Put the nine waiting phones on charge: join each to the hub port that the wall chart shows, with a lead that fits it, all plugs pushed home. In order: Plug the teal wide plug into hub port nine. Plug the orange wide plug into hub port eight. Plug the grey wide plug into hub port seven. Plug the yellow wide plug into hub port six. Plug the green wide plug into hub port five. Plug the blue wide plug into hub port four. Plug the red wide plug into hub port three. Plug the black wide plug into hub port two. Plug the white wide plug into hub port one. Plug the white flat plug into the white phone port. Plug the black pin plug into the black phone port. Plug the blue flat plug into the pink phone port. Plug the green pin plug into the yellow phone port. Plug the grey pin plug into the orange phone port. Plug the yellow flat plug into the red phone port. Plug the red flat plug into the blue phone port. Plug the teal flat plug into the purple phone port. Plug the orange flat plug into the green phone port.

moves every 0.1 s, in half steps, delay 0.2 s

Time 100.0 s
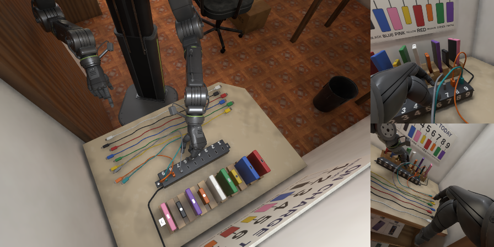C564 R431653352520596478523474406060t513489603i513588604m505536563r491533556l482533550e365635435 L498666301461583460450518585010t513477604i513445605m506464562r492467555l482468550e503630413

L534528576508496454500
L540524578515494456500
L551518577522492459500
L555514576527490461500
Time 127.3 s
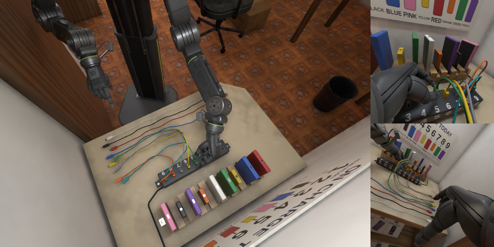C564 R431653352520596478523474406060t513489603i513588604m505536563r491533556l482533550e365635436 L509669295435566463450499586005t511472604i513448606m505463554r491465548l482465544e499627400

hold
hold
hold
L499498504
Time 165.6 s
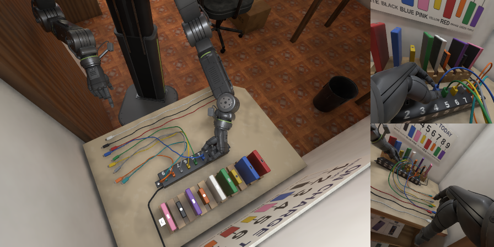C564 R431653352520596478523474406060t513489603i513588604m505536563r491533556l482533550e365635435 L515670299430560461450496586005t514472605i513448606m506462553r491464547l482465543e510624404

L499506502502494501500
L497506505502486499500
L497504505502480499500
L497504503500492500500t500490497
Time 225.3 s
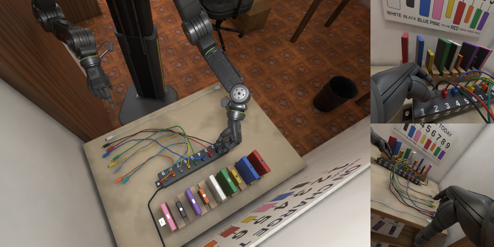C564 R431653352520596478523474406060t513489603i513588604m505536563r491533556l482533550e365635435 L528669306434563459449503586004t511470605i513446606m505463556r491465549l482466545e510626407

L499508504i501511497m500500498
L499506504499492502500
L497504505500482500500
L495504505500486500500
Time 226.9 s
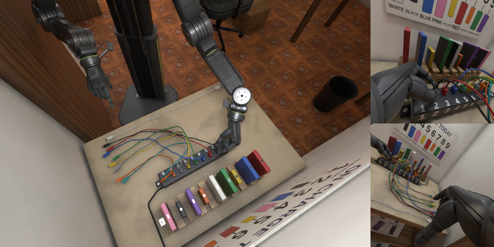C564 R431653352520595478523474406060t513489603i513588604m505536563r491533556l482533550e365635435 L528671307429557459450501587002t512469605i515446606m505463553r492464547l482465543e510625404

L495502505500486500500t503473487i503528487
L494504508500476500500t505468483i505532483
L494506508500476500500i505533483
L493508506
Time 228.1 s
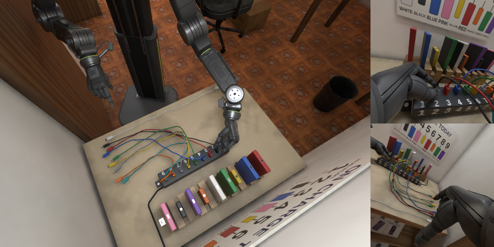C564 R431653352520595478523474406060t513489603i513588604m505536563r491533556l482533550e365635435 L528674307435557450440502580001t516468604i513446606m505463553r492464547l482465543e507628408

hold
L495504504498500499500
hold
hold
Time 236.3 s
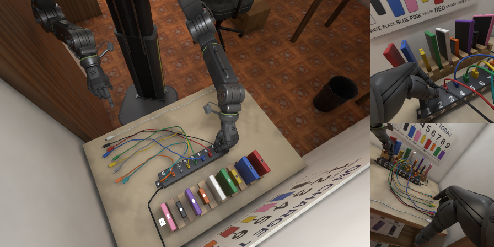C564 R431653352520595478523474406060t513489603i513588604m505536563r491533556l482533550e365635435 L527668306463591480454500589000t511467605i514455606m505463556r492466551l482467546e514624408

L501500502500498500500t502483494i502516493
L504502499500496500500t502482493i503517493m500499498r500499498
L503504497l500499499
L501506498t502483494
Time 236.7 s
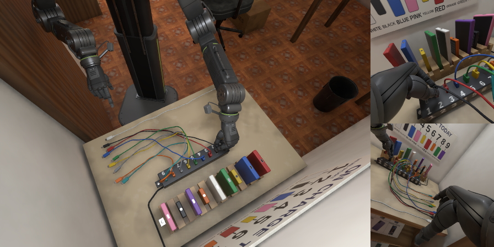C564 R431653352520596478523474406060t513489603i513588604m505536563r491533556l482533550e365635435 L527668306463591480453500588000t512467605i517456606m505462554r492465549l482466544e514624408

L500508500r499499499l500499499
L499512502
L501514502
L501518502
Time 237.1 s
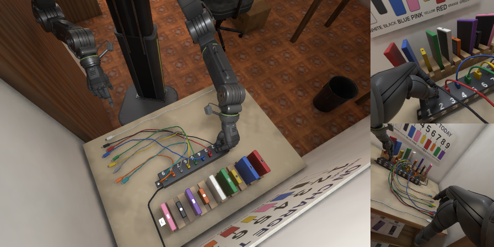C564 R431652352520595478523474406060t513489603i513588604m505536563r491533556l482533550e365635435 L527669305463591479452500588000t511466605i515456606m505462553r492464547l482465543e514624407

L501518502502500499500
hold
L499516502
hold
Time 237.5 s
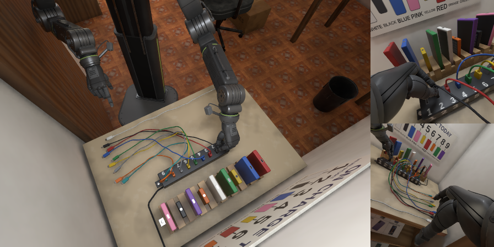C564 R431652352520595478523474406060t513489603i513588604m505536563r491533556l482533550e365635435 L527670306463591479452500588000t511466605i515456606m505462553r491464547l482465543e514624407

hold
L499510502
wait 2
L499504502
L499498502t503484494i502515494
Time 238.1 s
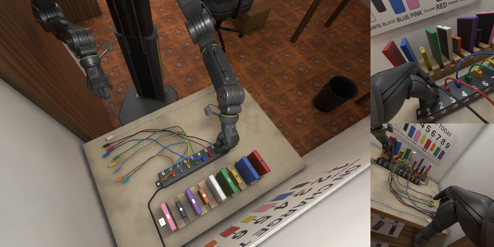C564 R431652352520595478523474406060t513489603i513588604m505536563r491533556l482533550e365635435 L527670305463591479452500588000t511466605i515457606m505462553r491464547l482465543e513624407

Lt502491496i500509496m500501502r500500501l500500501
L499498502t502503499i499495500m500502506r500502505l501502504
Lt502511499i499486500m500500507
Lt502512500i498482501m500500507r500501506l501502505
Lt501510500i498481499
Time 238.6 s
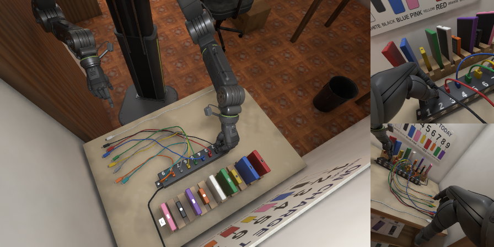C564 R431653352520596478523474406060t513489603i513588604m505536563r491533556l482533550e365635435 L527670305463591480452500588000t511468605i514457605m505463555r491465549l482465544e513624407

Lt500504500i499494499r500501502l500500503
Li500501499r500500502
L499496502l500500501
L502490506
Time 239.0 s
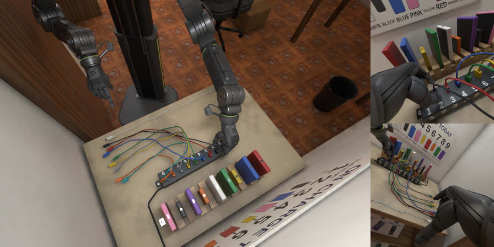C564 R431653352520596478523474406060t513489603i513588604m505536563r491533556l482533550e365635435 L527670306463591480452500588016t513479604i512439605m506463562r491466554l482467549e513624407

L507482509
L513472511
L519464515501500498500t500499500i500502500
L515460523506500486500t501496499i501503499r500500499
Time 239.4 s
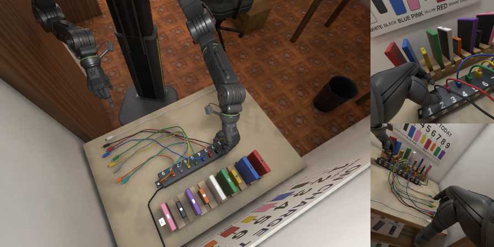C564 R431653352520596478523474406060t513489603i513588604m505536563r491533556l482533550e365635435 L528668306463591480452500588015t512479604i512442605m506463562r491466556l482467550e514624408

L507464533511500472500t500499500i500501500r501500500
L499476556514498461500t500498500i500502500
L495488580515498456500t501494499i501506499m500500499r500500498l500500498
L496504605514498454500t500501500i500500501m500500501r499500500l501500500
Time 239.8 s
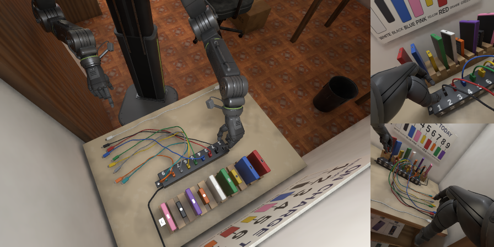C564 R431653352520596478523474406060t513489603i513588604m505536563r491533556l482533550e365635435 L531662310472595483452501588012t513477604i513443605m506463562r492466555l482467550e517624411

L497514621515498456500i500498501m500500501l500500501
L497522632515498458500r500500501l500500501
L498526635516498460500e491500615
L498526635518498462500
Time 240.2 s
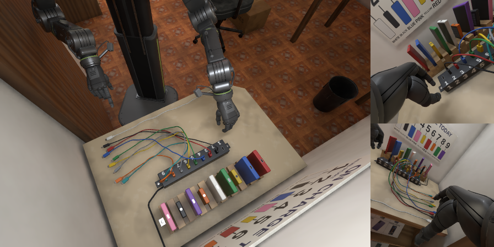C564 R431653352520596478523474406060t513489603i513588604m505536563r491533556l482533550e365635435 L532663327498600491452507587011t513477604i513444606m506463563r491466555l482467550e517626425

L498528635520498461500
L496528636523498462500
L496528636527498461500
L496528634529498463500
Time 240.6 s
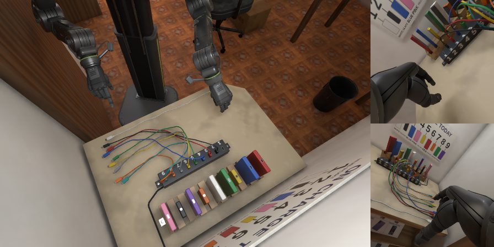C564 R431653352520596478523474406060t513489603i513588604m505536563r491533556l482533550e365635435 L533668350520598501453509587012t513478604i513443606m506463563r492466555l482467550e514626444

L494530628532498464500e473480576
L496536613532498464500e475484559
L500542596532498464500e473492539
L503548563530498465500e460512511
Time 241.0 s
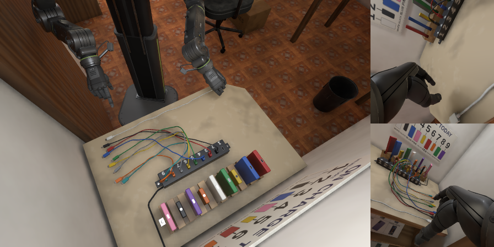C564 R431653352520596478523474406060t513489603i513588604m505536563r491533556l482533550e365635435 L533672372541590516453506588012t513478604i513443606m506463563r492466555l482467550e510623459

L506548536526498468500e450524491
L502534514517500479500e460524484
L499518504509500489500
hold
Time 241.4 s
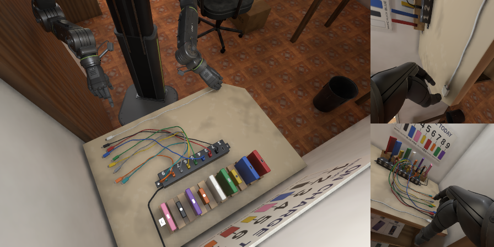C564 R431652352520595478523474406060t513489603i513588604m505536563r491533556l482533550e365635435 L535680383557576530453501588012t513478604i513443606m506463563r492466555l482467550e504624464

hold
hold
L499514502
L500528500
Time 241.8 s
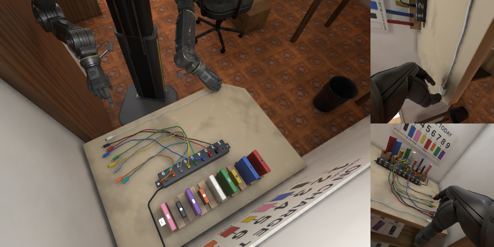C564 R431653352520596478523474406060t513489603i513588604m505536563r491533556l482533550e365635435 L535681383559574532453500588012t513478604i513443606m506463563r492466555l482467550e501625462

L498534501
L498530501
L499518502
hold
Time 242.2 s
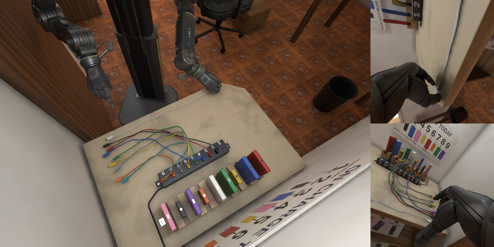C564 R431653352520596478523474406060t513489603i513588604m505536563r491533556l482533550e365635435 L535685383559574532453500588012t513478604i513443606m506463563r492466555l482467550e500626461

Lt501496501i501506500
Li501506500
Lt501496500i501507499
Lt501493499i501509499
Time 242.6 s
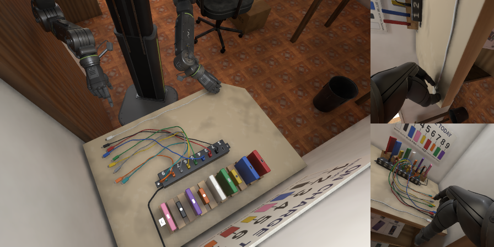C564 R431652352520595478523473406060t513489603i513588604m505536563r491533556l482533550e365635435 L534686383560574531453501588011t511477605i512444606m506463563r492466555l482467550e500626461

hold
Lt501495500
Lt501500500i501507499
Lt501495499i502511497m500500499r500500499l500500499
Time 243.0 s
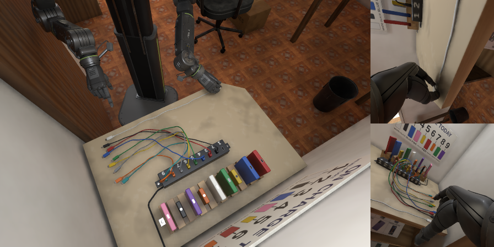C564 R431653352520595478523474406060t513489603i513588604m505536563r491533556l482533550e365635435 L534685383560574531453502588005t512472604i512445607m506463563r492466555l482467550e500626461

Lt502491497i503516495m500500497r500500497l500500498
Lt502489496i503517494l501500498
L499506504t501489496i503518494m500500497l501500498
L500498506t501489496m500500497r500500498l501499498
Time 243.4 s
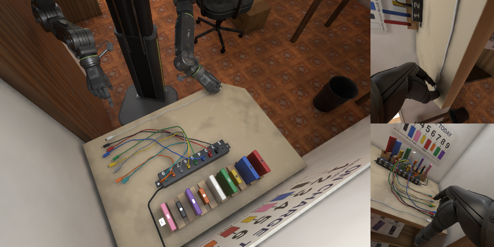C564 R431653352520595478523474406060t513489603i513588604m505536563r491533556l482533550e365635435 L535685383560574531453502588004t512470604i512446607m506463561r492466554l482467549e500626461

L500486506r500500498
L499472504m500500497r500500498l500500498
L501468502t501490497i502514496r500500498l500500498
L499476502t501494498i501509497m500500497r500500498
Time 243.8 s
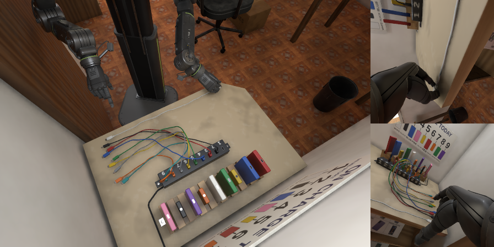C564 R431653352520596478523474406060t513489603i513588604m505536563r491533556l482533550e365635435 L535685383559574531453500588003t512471604i513448606m506463558r492466551l483466547e500626461

Lt501495499i501508498r500499498
Lt501493498m500500499r500499499l500499499
Lm500500501l500499500
Lr500499501
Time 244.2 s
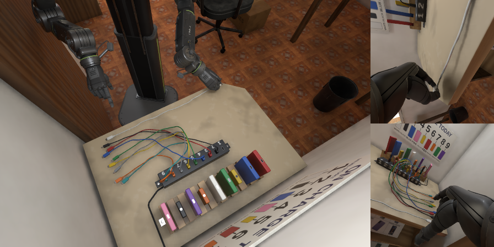C564 R431652352520595478523474406060t513489603i513588604m505536563r491533556l482533550e365635435 L535681383559574531453500588005t512473604i513448606m506463555r492466549l482466545e500625462

hold
hold
L501484489493500512500
L502468477486500525500
L503460458481500535500
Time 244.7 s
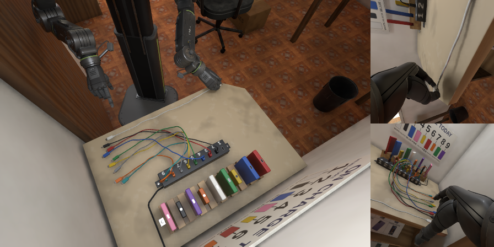C564 R431653352520596478523474406060t513489603i513588604m505536563r491533556l482533550e365635435 L535681383559574532453500588005t512473604i513448606m506463556r492465550l482465545e500625462

L503462445477500538500
L505470434476500540500e538498471
L505474428476500540500
L504478424476500540500t502491498
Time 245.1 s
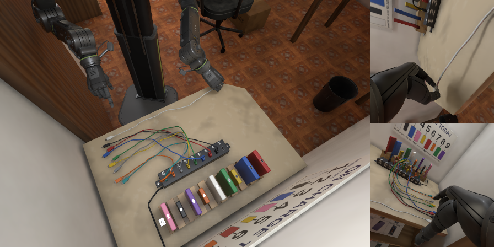C564 R431652352520595478523474406060t513489603i513588604m505536563r491533556l482533550e365635435 L535676377546585524453500588005t512473604i513448606m506463556r492465550l482465545e504625461

L505480422476500540500t502490497i501509497
L505480422476500540500t502489497i501510497m500500499r499500499l500500499
L505482422476500540500t502488496i502512496m500500498r499500498
L505482420476500540500t502487496i502513496l500500498
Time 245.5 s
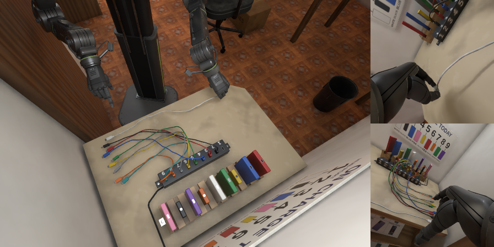C564 R431653352520596478523474406060t513489603i513588604m505536563r491533556l482533550e365635435 L535673364524596512453501588004t513472604i513448606m506463556r492465550l482465545e510625454

L505482420476500540500t501486495i502514495m500499498r500499498
L505482420476500540500
L505484422475500538500t501487496i502514496
L505484422475500538500t502487496
